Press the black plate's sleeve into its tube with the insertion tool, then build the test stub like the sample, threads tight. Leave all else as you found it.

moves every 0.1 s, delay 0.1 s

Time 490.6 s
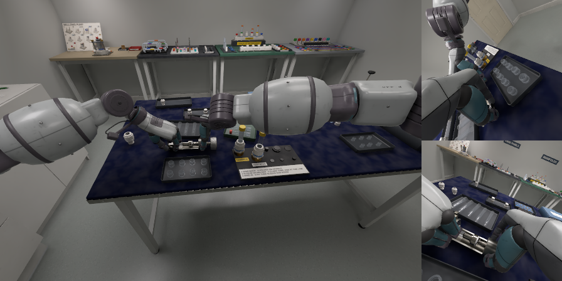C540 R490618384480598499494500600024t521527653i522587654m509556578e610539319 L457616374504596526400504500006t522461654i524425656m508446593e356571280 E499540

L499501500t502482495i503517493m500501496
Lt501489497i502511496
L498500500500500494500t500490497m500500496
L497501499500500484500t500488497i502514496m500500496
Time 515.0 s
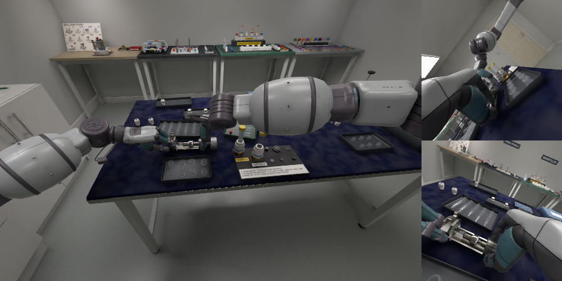C540 R490618384480598499494499600024t521528653i522587655m509556578e610539319 L455617374556578530419558500002t520457652i525423656m509444579e352587264 E499540

Lt500501500i500499500
Lt500501500
Lt500504500i500496500
Lt501510500i499494499m500501506
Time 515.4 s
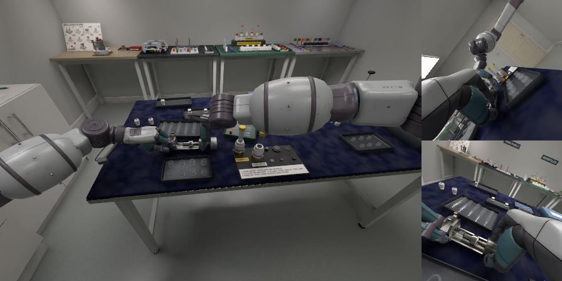C540 R490618384480598499493499600024t521528653i522587655m509556578e610539319 L456617374556577529419559501005t520459652i525421656m509445579e352587264 E499540

Lt501512500i498494499m500500507
Lt501508501i498497500m500500508
Lt501502501i499499500m500500507
Lm500500506
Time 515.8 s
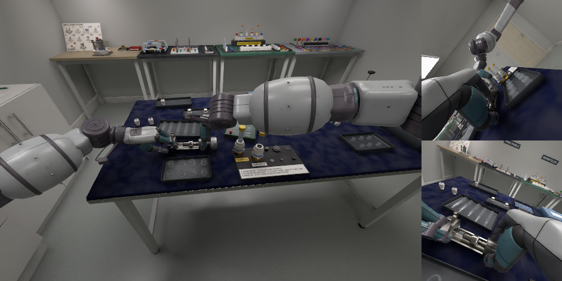C540 R490618384480598499493499600024t521528653i522587655m509556578e610539319 L456617374557577529419559501019t521470653i523415655m509446586e352588264 E499540

L498498498500500501500t500498500m500500503
L496491492500500505500m500500502
L494484489499500510500i499500500
Rt506531491 L494478493496500517500e493472508
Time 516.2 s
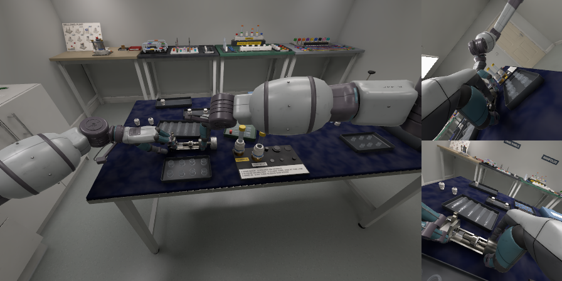C540 R490618384480598499493500600024t520528653i522587655m509556578e610539319 L455616372554579529417556501017t521469653i523415655m509446592e351585263 E499540

L494477502493500521500
L497481513491500523500
L498485518492499521500
L499490515494499517500
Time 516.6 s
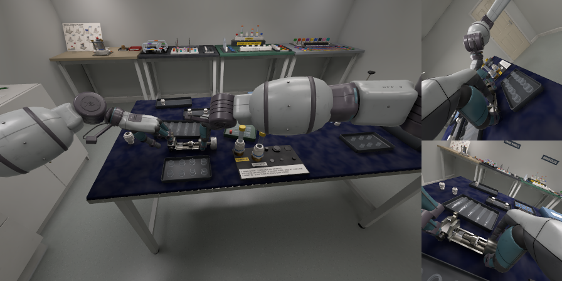C540 R490618384480598499493499600024t521528653i522587655m509556578e610539319 L452607373530593521405531497017t521468653i522415655m509446593e351573271 E499540

L499493509496500511500
L499496504498500505500
hold
hold
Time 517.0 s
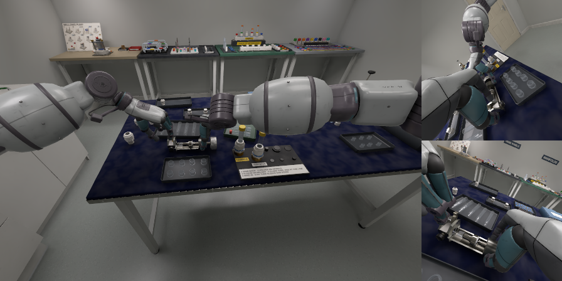C540 R490618384480598499493500600024t521528653i522587655m509556578e610539319 L451604377513598515401514494017t521468653i522415655m509446593e355567280 E499540

hold
L501505506500499500500
L501508512500498500500
L500506516
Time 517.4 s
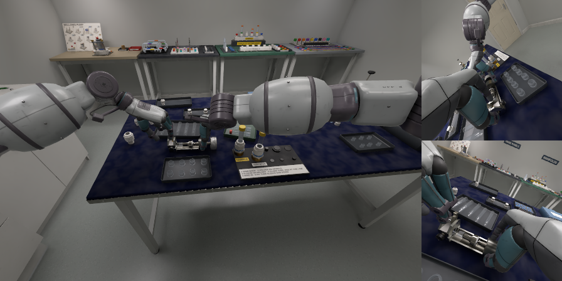C540 R490618384480598499493499600024t521528653i522587655m509556578e610539319 L451605378513598515401514494017t521468653i522415655m509446593e356567281 E499540

L499501518
L499502518e509498511
L499506517
L499511513
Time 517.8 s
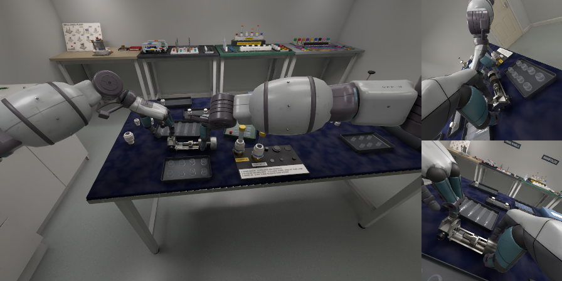C540 R490618384480598499493500600024t522528653i522587655m509556578e610539319 L450607386513598515401514492017t521468653i523415655m509446593e359568285 E499540

L499515507i500501500
L499514503
L499518501
L499521500
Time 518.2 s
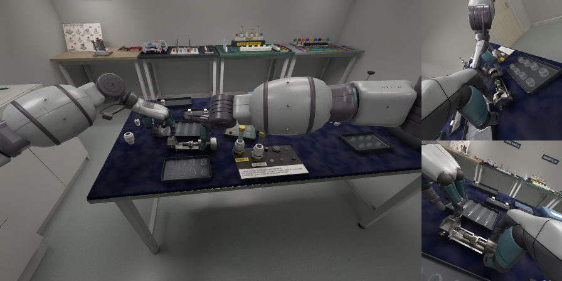C540 R490618384480598499493500600024t522528653i522588655m509556578e610539320 L450609389514598516402516493017t521468653i522415655m509446593e361570287 E499540

L500524499
hold
Li500502500
hold
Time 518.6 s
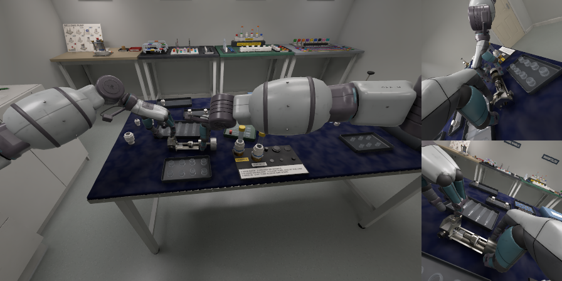C540 R490618384480598499493500600024t522528653i522588655m509556578e610539320 L450610390516597517402518492017t521468653i522415654m509446593e361571287 E499540

hold
Rt502516497i502483496 L500511499i500502501
Rt500501500i500499500 L500499499498499505500
Rt500499500i500501500 L501485499498495504500i500503500e497484502
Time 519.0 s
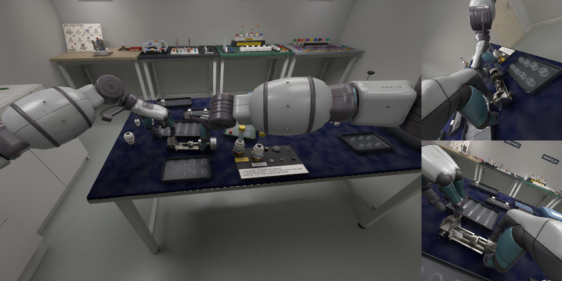C540 R490618384480598499493500600025t522527653i522588655m509556578e610539319 L450610389515598516402517492017t521468653i522415655m509446593e361571286 E499540

L502472498498489503500
Rt501501500i500501500 L502470496498481502500i500500499
Rt501501500i500501500 L503481494497474502500i500499500
Rt501496500i499505500m500500501 L504487495497472502500i500498500
